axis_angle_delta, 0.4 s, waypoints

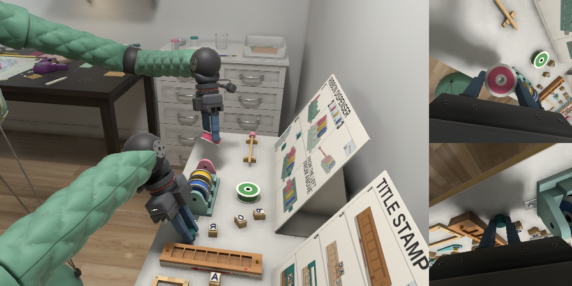R 650 -361 20, 40 -24 -88, 52 85 0, 21. L 757 -70 105, 2 -32 -95, 15 -93 32, 63. Base. Camera 587 -900 549, 19 85 -49, 98 -20 1

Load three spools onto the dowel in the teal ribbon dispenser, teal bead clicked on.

right position: 0.0 0.0 0.0; gripper: 0.9
left position: -1.7 -3.4 2.0; rotation: -0.32 0.75 0.58 25.4; gripper: 5.0
base: 0.0 0.0 0.0
